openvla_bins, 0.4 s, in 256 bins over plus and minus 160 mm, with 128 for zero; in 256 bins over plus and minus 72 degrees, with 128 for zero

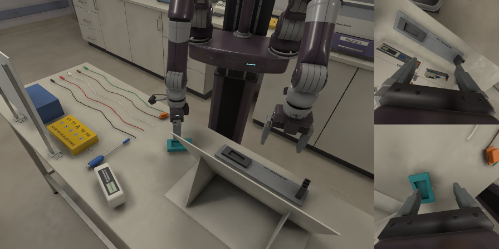R -43 16 912, -3 75 66, -9 -66 74, 80. L 285 57 689, -3 75 66, 95 22 -22, 94. Base. Camera 683, 3 -75 -66

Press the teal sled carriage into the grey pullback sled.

137 148 107 128 128 128 217 128 128 128 128 128 128 255 128 128 128
